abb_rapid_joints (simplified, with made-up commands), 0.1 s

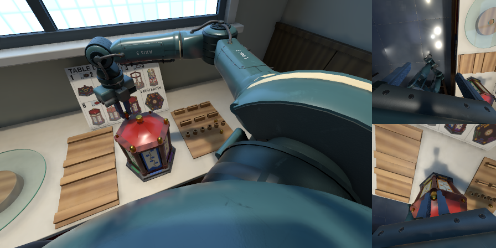R joints 91 43 -93 93 -89 87 47, 499 -210 1002, 0 1 -100, 5 -100 -1, 16. L joints 145 77 -110 122 -60 112 -87, 299 332 1200, -1 0 -100, 70 -71 0, 110. Torso joints 442. Base. Head -49 48. Camera 81 -60 1368, 44 -51 -74, -76 -66 0
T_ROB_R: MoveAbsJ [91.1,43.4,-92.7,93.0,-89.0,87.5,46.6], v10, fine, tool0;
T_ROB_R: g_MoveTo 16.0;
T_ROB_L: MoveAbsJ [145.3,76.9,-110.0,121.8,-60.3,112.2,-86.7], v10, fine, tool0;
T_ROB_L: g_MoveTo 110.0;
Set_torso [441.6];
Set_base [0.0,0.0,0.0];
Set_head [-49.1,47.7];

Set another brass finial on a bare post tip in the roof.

T_ROB_R: MoveAbsJ [90.5,43.4,-92.9,93.0,-89.5,86.9,46.6], v30, fine, tool0;
T_ROB_R: g_MoveTo 0.0;
Set_base [-0.1,0.1,0.0];
Set_head [-49.0,47.7];
